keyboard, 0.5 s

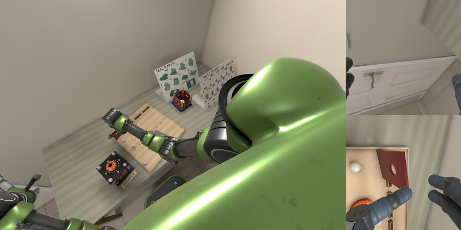R -370 773 380, -51 80 31, -68 -60 41, 21, tips 0 2 140, 12 41 146, -12 41 147. L -641 601 37, -79 47 38, 43 88 -21, 126, tips 0 75 145, 12 -74 147, -12 -74 147. Base. Head -40 57. Camera 901, 0 84 54, 100 0 0

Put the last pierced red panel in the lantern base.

R> a6 f4 s4 q1 x1
